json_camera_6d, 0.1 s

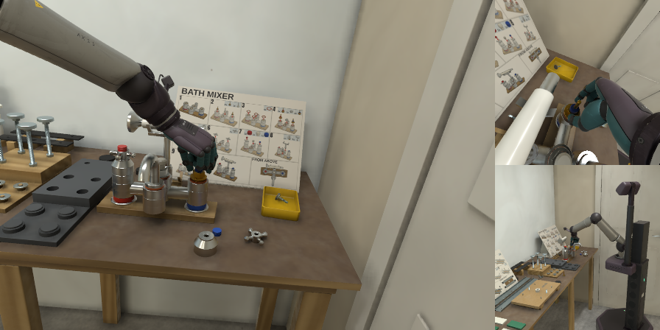R -114 6 711, -5 78 63, 99 12 -6, 17, tips 16 25 125, 16 69 126, 6 44 71, -10 40 65, -21 39 59. Base. Camera 407, 12 -92 -36
{"arm": {"position": [-0.114, 0.006, 0.711], "rotation": [0.119, -0.618, 0.777, 0.991, 0.115, -0.061], "gripper": 0.017, "thumb": [0.016, 0.025, 0.125], "index": [0.016, 0.069, 0.126], "middle": [0.006, 0.044, 0.071], "ring": [-0.010, 0.040, 0.065], "little": [-0.021, 0.039, 0.059]}, "base": [0.000, 0.000, 0.000]}

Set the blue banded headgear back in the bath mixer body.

{"arm": {"position": [-0.114, 0.007, 0.711], "rotation": [-0.344, -0.645, 0.682, 0.917, -0.072, 0.393], "gripper": 0.016, "thumb": [0.015, 0.026, 0.125], "index": [0.015, 0.069, 0.126], "middle": [0.006, 0.044, 0.073], "ring": [-0.010, 0.040, 0.066], "little": [-0.021, 0.039, 0.059]}, "base": [0.000, 0.000, 0.000]}
